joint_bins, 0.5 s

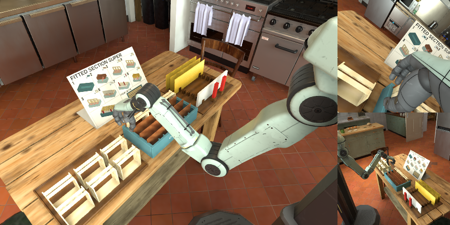R joints -44 19 111 -8 -92 10, 509 395 161, 2 1 -100, 86 51 3, 44, tips 19 25 149, 31 88 150, 8 88 150, -13 48 79. Torso joints 617. Base. Camera -170 447 871, 68 -25 -69, -32 -95 2

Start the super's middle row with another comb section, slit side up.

93 133 113 107 132 157 97 128 128 128 128 128 128 128 128 128 128 128 128 128 128 128 128
